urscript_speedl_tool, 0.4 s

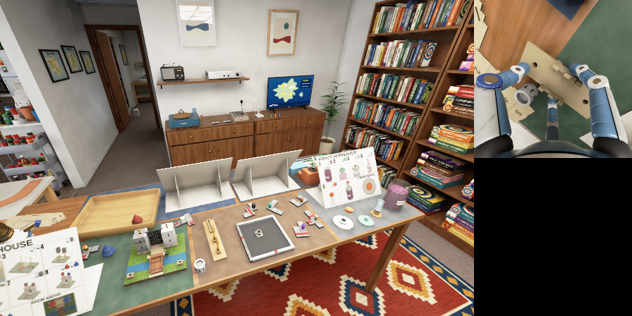R -935 753 584, -12 94 32, 36 34 -87, 68, tips 0 -49 147, 34 19 153, -34 18 153. Base. Camera 801, -1 47 88, 100 2 0

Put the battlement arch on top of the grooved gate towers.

speedl(in_tool([0.001, -0.047, -0.132, -0.05, 0.04, -0.62]), a=5)
rq_move(158)
set_thumb([0.000, 0.000, 0.000])
set_index([0.000, 0.000, 0.000])
set_middle([0.000, 0.000, 0.000])
set_base([0.000, 0.000, 0.000])
